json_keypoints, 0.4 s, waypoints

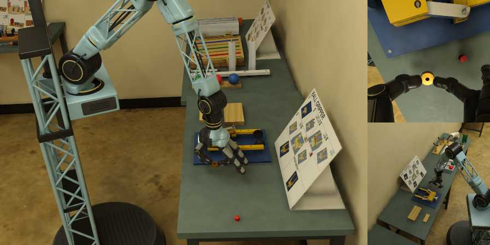R 475 -411 52, 0 0 -100, 78 -63 1, 21, tips 0 -26 158, 30 115 165, 0 19 160, -30 117 163. Camera -23 -1739 1113, 24 82 -52, 95 -32 -7
{"arm": {"points": [474.4, -410.5, 171.7, 459.0, -397.9, 51.6, 490.9, -423.7, 51.8], "thumb": [0.0, -25.6, 158.4], "index": [30.3, 114.8, 164.8], "middle": [0.0, 18.7, 160.3], "ring": [-30.3, 117.3, 163.1]}}

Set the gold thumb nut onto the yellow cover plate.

{"arm": {"points": [476.0, -401.0, 205.0, 464.1, -399.0, 84.9, 489.6, -403.5, 85.1], "thumb": [0.0, -17.5, 154.4], "index": [30.3, 110.3, 168.0], "middle": [0.0, 6.6, 154.3], "ring": [-30.3, 109.5, 168.5]}}
